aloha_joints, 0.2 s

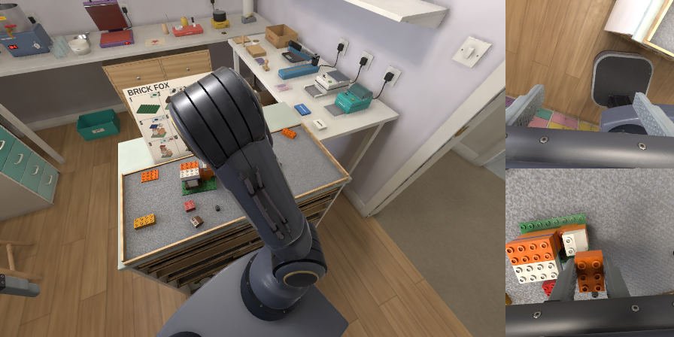R joints -48 39 -65 97 17 62 13, 465 -228 133, 0 0 -100, -51 -86 0, 30. L joints -1 -6 0 109 -20 79 5, 328 291 234, 0 0 -100, 0 -100 0, 110. Torso joints 533. Base. Head -40 52. Camera 29 -48 660, 47 -40 -79, -65 -76 0
[-0.015, -0.111, -0.003, 1.900, -0.358, 1.372, 0.088, 1.00, -0.831, 0.678, -1.131, 1.685, 0.292, 1.076, 0.232, 0.28, 0.533, 0.000, 0.000, 0.000, -0.706, 0.911]

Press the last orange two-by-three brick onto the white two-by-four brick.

[-0.015, -0.112, -0.003, 1.901, -0.357, 1.371, 0.087, 1.00, -0.881, 0.740, -1.085, 1.613, 0.321, 1.122, 0.300, 0.00, 0.533, 0.000, 0.000, 0.000, -0.705, 0.911]
